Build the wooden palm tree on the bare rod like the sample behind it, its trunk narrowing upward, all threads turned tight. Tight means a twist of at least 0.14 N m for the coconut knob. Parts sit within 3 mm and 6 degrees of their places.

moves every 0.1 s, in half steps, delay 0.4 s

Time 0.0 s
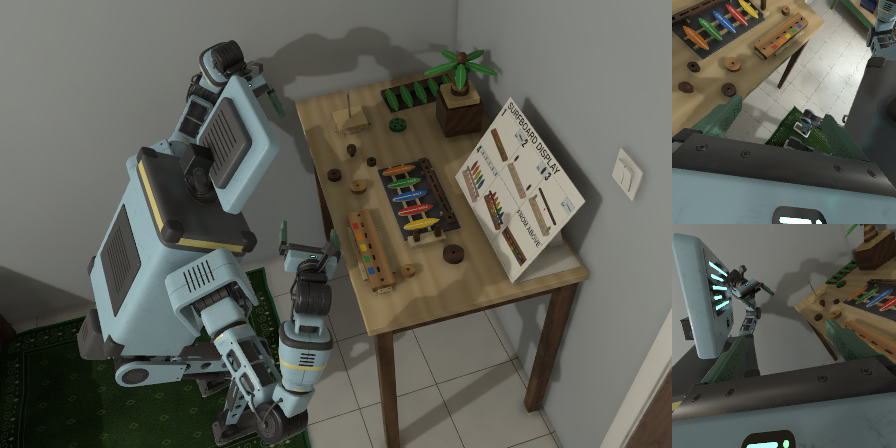C548 R456782504492507599592539505110e435841412 L424785605541573446428490432110e367800675

hold
R500496500 L500496500
R498486500e498488500 L498486500e509494496
R498474498e496474499 L498474498e513486494
R498464498e494464499 L498464498e509474492
R500456498500500500500e495454497 L498456500e509466492
R500446500e497442494 L500444500500500498500e510458490
R500448500e497444494 L500448500e510460490
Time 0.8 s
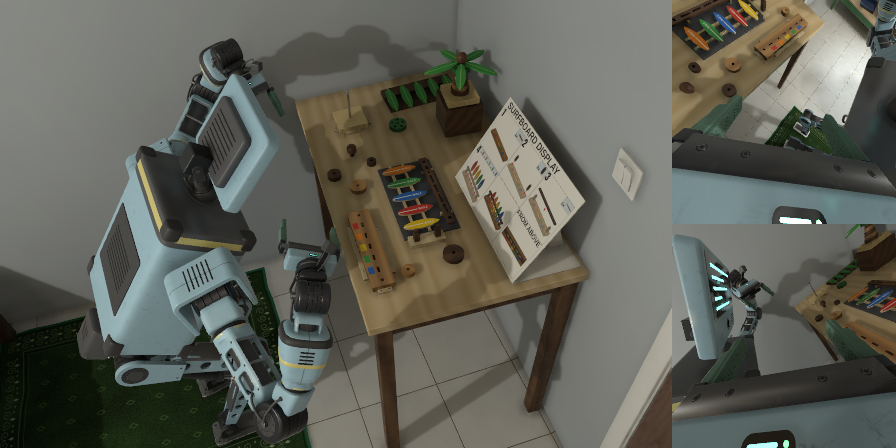C548 R456780504492507599592539505110e435839412 L424782605541573446428490432110e368799675

R500454500e495452497 L500454500e505462493
R500456500e495454497 L500456500e503460493
R500460500e495456497 L500460500e503462493
R500462500e496460499 L500464500e501466494
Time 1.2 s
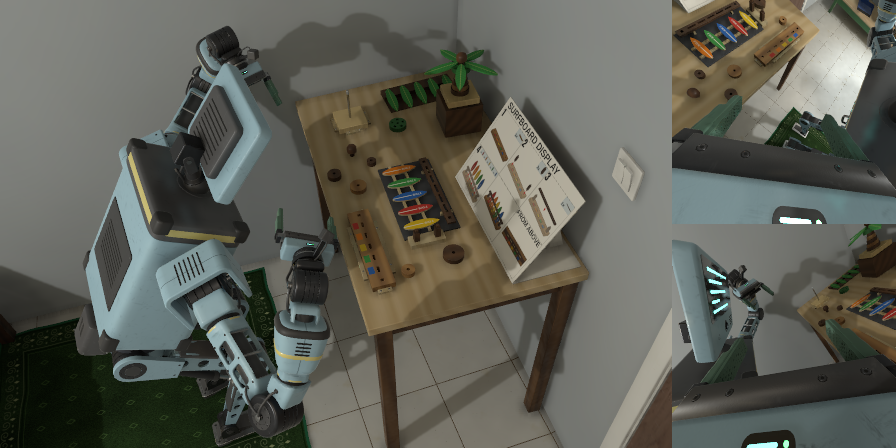C548 R456770503491507599592539505110e434829411 L424772605542573446427491432110e370792673

R502458500e498456498 L502460500e501462494
R502458500e498458498 L502458500e501460494
R500460500e496458499 L500460500e501462494
R500458502e496456499 L500458500e501460494
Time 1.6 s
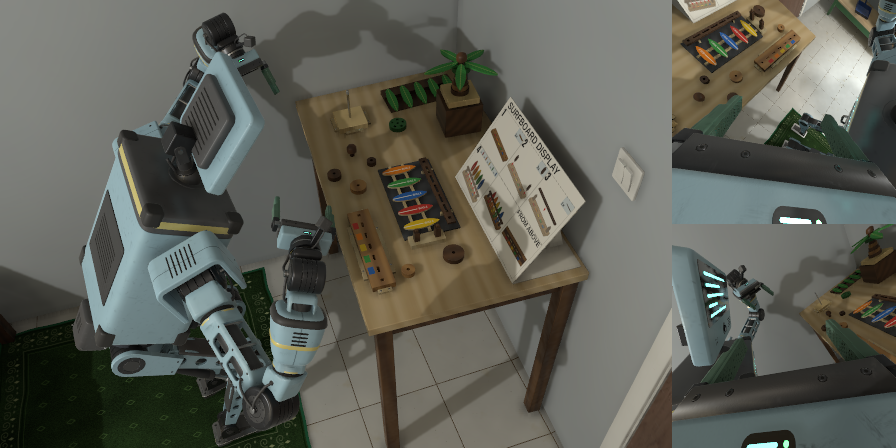C548 R456760503491507599592539505110e433819410 L424763605542573446428491432110e371784671

R500454500e497450496 L500454500e503456493
R500458500e497456496 L500460500e503462493
R500464500e498462498 L500464500e503466495
R502464500e498462498 L502462500e501464496
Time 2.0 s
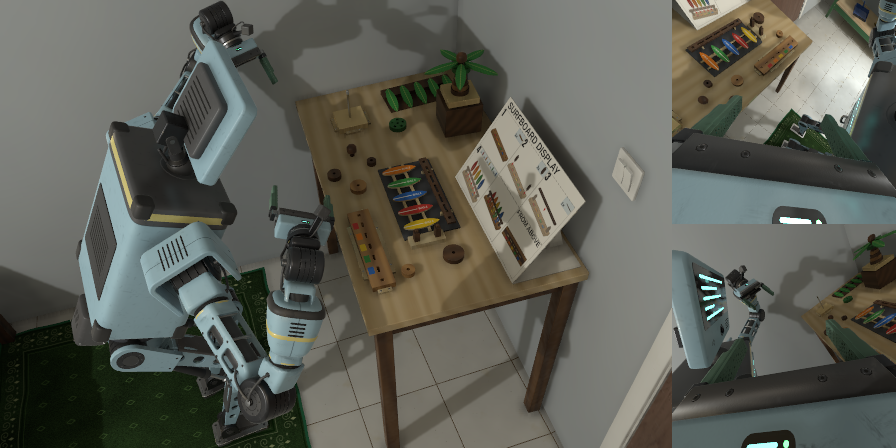C548 R456751503491507599592539505110e433809410 L424754605542573446428491432110e372776670

R502466500e496464499 L502466500e501466496
R502474502e494472503 L502474500e497472496
R502484502e496484503 L500486502500500502500
R502496502 L502496502
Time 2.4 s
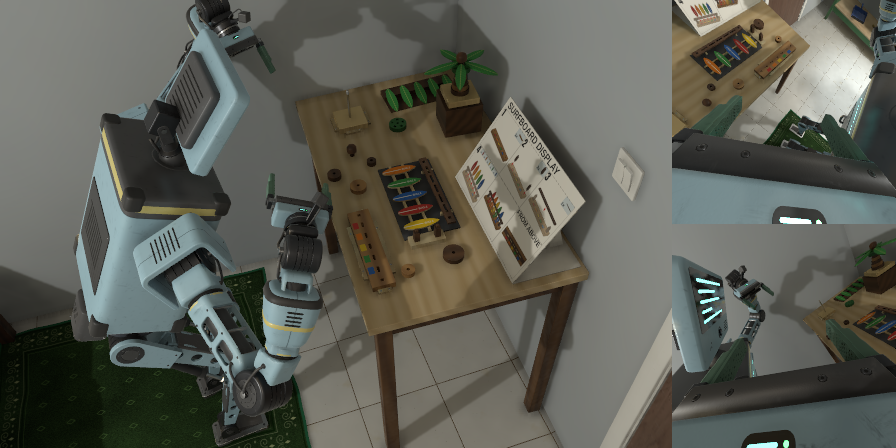C548 R456743503491507599592539505110e432800410 L424745605542573446428491432110e372768669

L502502502
hold
hold
hold
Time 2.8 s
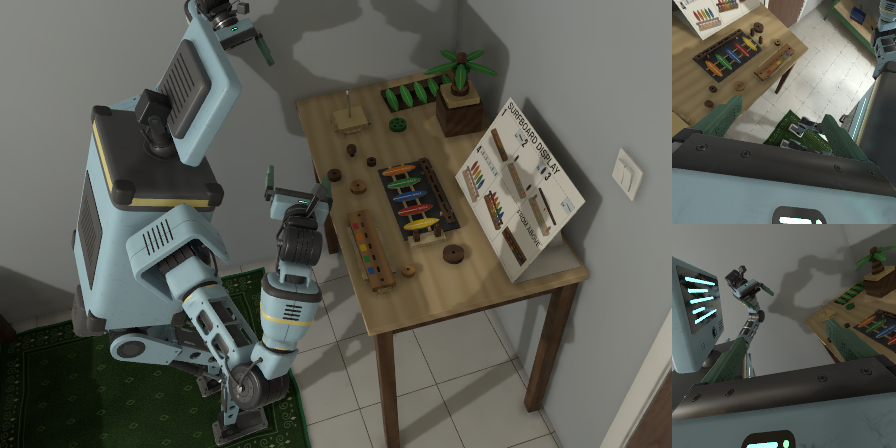C548 R456738504492507599592539505110e432793410 L424740605541573446428490432110e372762669

hold
B501497499
B503493498
B505488496
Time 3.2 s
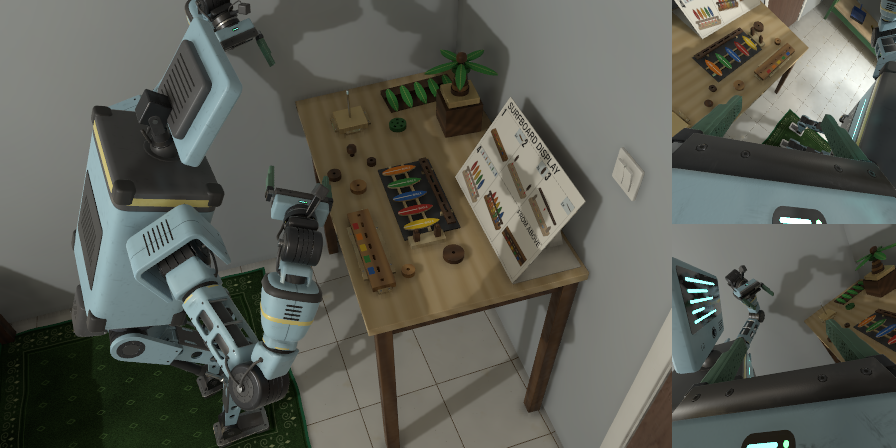C548 R456738504491507599592539505110e432794410 L424740605541573446428490432110e372762669

B507483494
B508479493
B510476492
B511473491
B512469490
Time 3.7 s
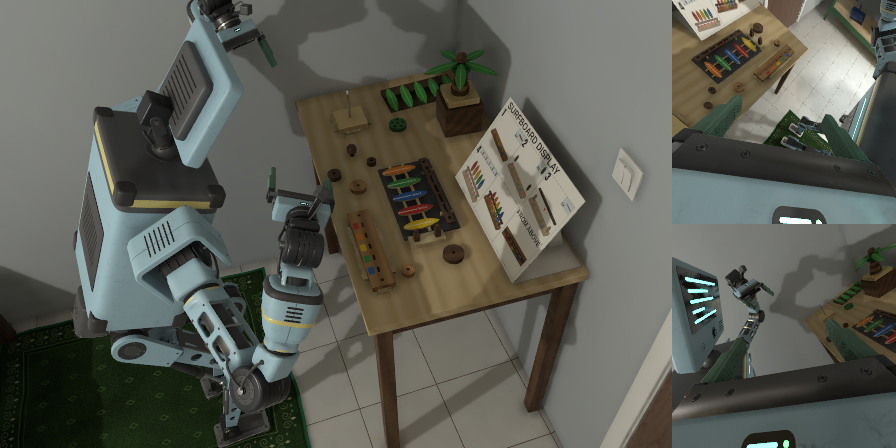C548 R458738501492507599592539504110e433794407 L427740603541573446427490432110e375762666

B513466489
B514464488
B515463488
B515462488
